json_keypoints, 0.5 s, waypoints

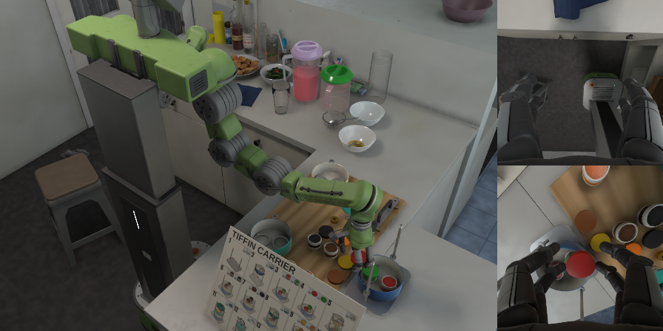R 92 -696 111, 0 0 -100, 54 84 0, 59, tips 19 -37 147, 18 37 146, -18 32 148, -18 -31 148. L 459 263 151, 0 0 -100, 0 -100 0, 126, tips 18 74 147, 18 -74 147, -18 -74 147, -18 74 147. Base. Camera -746 -1049 1253, 56 50 -66, 64 -77 -5
{"right": {"points": [92.7, -696.3, 231.3, 71.0, -728.8, 111.2, 113.8, -662.7, 111.4], "thumb": [18.7, -37.4, 146.5], "index": [18.4, 37.3, 146.4], "middle": [-18.4, 32.2, 148.2], "ring": [-18.4, -31.5, 148.0]}, "left": {"points": [459.5, 262.5, 271.2, 459.5, 189.7, 151.0, 459.5, 335.8, 151.3], "thumb": [18.4, 74.0, 146.6], "index": [18.4, -74.1, 146.5], "middle": [-18.4, -74.1, 146.5], "ring": [-18.4, 74.1, 146.5]}, "base": [0.0, 0.0, 0.000]}

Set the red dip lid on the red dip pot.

{"right": {"points": [126.4, -758.9, 228.8, 87.5, -764.5, 108.7, 166.0, -753.4, 109.0], "thumb": [18.7, -37.5, 146.5], "index": [18.4, 37.8, 146.5], "middle": [-18.4, 27.9, 147.9], "ring": [-18.4, -26.6, 147.2]}, "left": {"points": [459.2, 262.5, 271.2, 459.2, 189.8, 151.0, 459.3, 335.9, 151.4]}, "base": [0.0, 0.1, 0.000]}
